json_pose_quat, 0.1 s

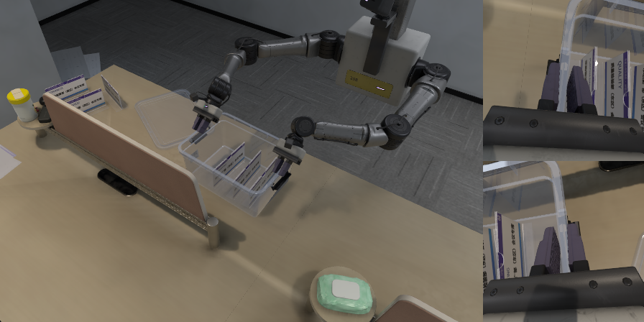R 742 -414 973, 77 -2 -64, -2 -100 0, 14. L 750 -45 973, 76 -1 -64, -2 -100 0, 14. Base. Camera 1552 363 1940, -57 -40 -72, -58 81 1
{"right": {"position": [0.742, -0.414, 0.973], "rotation": [0.006, 0.905, -0.010, 0.425], "gripper": 0.014}, "left": {"position": [0.750, -0.045, 0.973], "rotation": [0.004, 0.907, -0.009, 0.422], "gripper": 0.014}, "base": [0.000, 0.000, 0.000]}

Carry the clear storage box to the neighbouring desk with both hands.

{"right": {"position": [0.742, -0.405, 0.974], "rotation": [0.005, 0.905, -0.012, 0.426], "gripper": 0.000}, "left": {"position": [0.749, -0.038, 0.975], "rotation": [0.005, 0.907, -0.009, 0.422], "gripper": 0.000}}
